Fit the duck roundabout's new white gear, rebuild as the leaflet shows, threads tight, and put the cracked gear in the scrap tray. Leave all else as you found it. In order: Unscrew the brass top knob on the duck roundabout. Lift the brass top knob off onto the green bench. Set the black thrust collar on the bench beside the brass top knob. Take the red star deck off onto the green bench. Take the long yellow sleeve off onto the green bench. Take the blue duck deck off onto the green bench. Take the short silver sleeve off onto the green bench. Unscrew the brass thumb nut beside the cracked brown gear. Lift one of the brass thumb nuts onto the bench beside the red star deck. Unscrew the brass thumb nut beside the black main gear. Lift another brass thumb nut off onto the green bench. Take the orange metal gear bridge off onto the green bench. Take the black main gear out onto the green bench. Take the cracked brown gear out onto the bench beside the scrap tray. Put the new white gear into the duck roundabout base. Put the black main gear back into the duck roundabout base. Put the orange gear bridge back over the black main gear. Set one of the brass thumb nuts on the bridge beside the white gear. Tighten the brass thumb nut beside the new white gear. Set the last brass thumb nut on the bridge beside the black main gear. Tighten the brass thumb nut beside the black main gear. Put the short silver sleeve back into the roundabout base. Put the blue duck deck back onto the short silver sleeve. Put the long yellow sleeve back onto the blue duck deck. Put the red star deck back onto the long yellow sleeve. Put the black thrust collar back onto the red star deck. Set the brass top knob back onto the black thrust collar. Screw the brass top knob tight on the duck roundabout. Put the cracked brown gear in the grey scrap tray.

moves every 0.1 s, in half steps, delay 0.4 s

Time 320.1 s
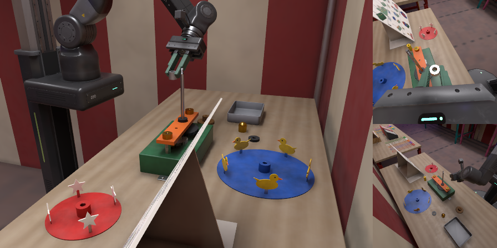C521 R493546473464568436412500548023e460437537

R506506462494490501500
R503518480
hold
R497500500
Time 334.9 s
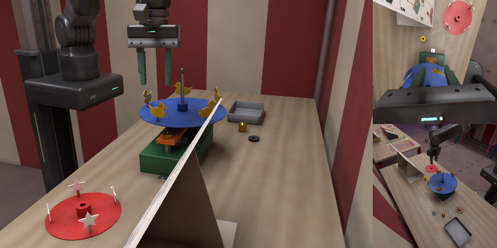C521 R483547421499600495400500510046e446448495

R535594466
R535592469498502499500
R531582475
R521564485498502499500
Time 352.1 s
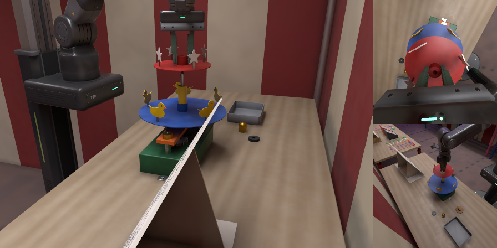C521 R499538460500600500400500493029e445433520

R497500500
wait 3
R499498504
R499500504
R499510504
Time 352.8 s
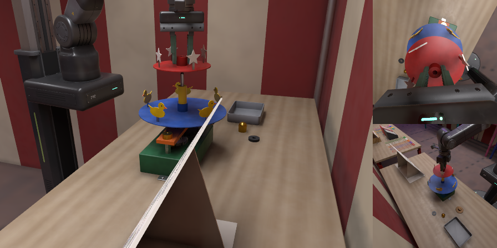C521 R499538460500600500400500493029e445433519

R498520503
R499530502
R499534502
R499536502
R498534503
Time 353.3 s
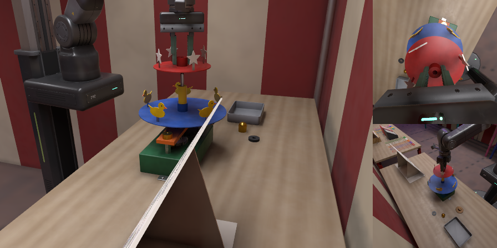C521 R499540460500600500400500493029e446434519

R499528502
R498522503
R499512502
hold
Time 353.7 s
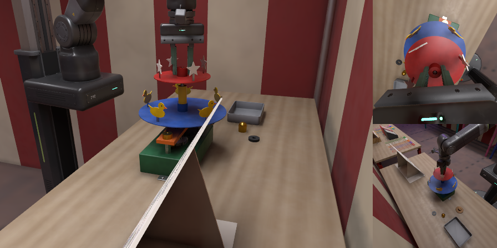C521 R499548460500600500400500493029e449436517

R499498502
hold
R499498502498500499523
hold
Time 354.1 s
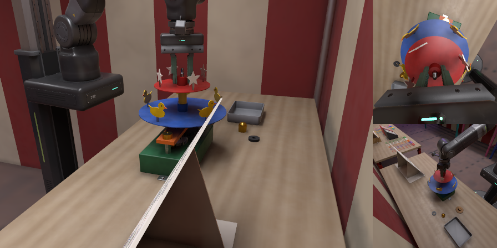C521 R499552460500600500400500493029e450438516

hold
hold
hold
hold
R499494502
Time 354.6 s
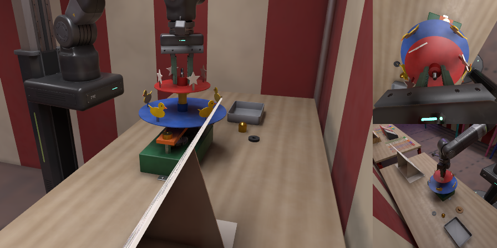C521 R499552460500600500400500493029e450437516

R499476502
R498452503
R498432503
R504426505500500500504
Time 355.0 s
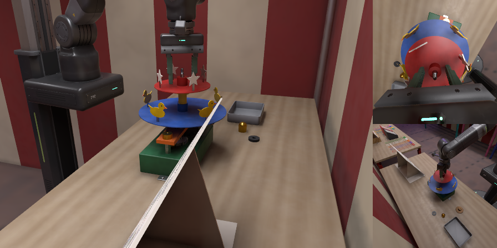C521 R499552460500600500400500493052e450437516

R522442514502502501500
R543460527
R566476539502504501500
R581484548498504499500
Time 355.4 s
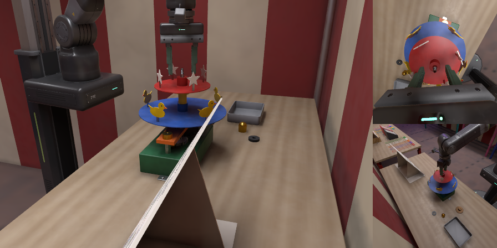C521 R499541460500600500400500493052e445433520

R590500549491506498500
R591516545483506500500
R587536537480506500500
R582550531481504499500
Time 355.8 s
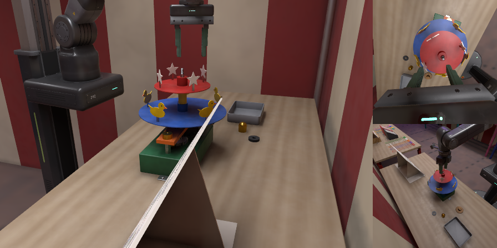C521 R510534466500600500400500496056e450435524

R571568522488502499500
R559582514
R547594507503498500500
R539598501507496498500
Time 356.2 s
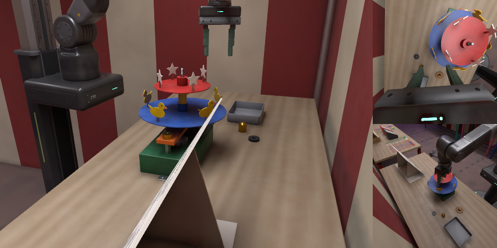C521 R529539475499599489400499500056e462441528

R534600501510494497500
R536598499510496497500
R537598500510496500500
R536598502510496500500
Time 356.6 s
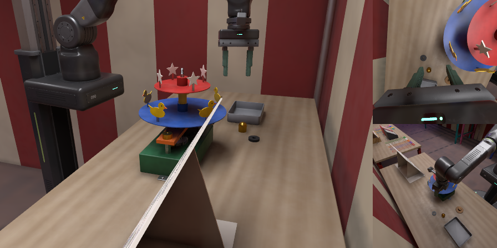C521 R541557478499599487400499499056e475453526

R534596501508496499500
R532590501508496499500
R524572501506496499500
R514552501504498498500
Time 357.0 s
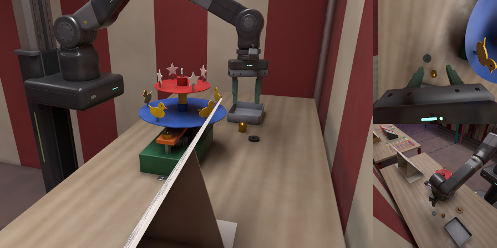C521 R550578478499600494400499496056e486470522

R504524501
hold
R497498500500500500500
hold
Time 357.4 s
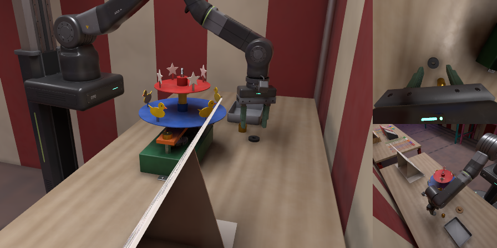C521 R556596478500600499400499493056e492484519

hold
R499510502
R497522500
R497526500
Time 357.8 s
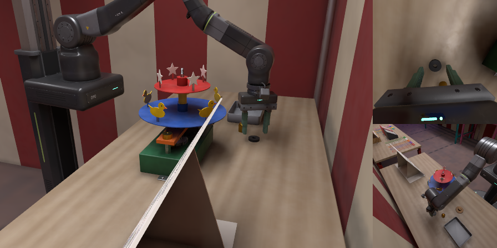C521 R556598478500600500400500493056e493485519

R497520500
R499512502
R499504502
hold
